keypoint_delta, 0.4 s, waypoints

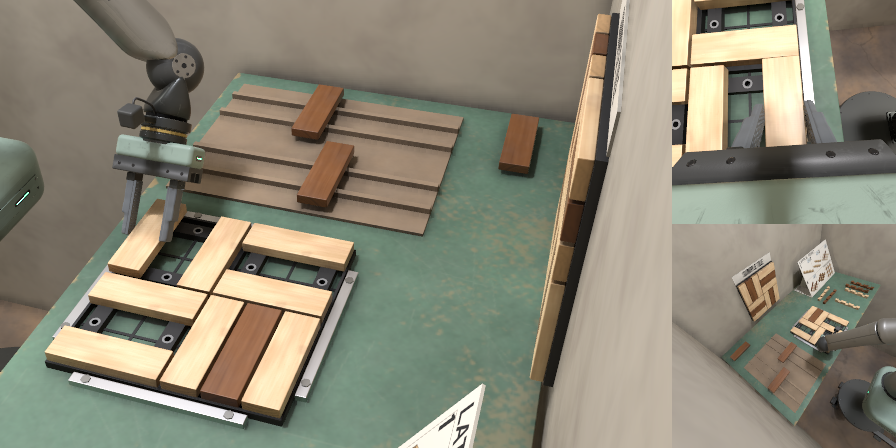R -261 725 868, -18 78 -60, -96 0 29, 45. Camera 765, 0 64 77, 100 1 0

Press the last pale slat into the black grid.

R500515500490500503509500497
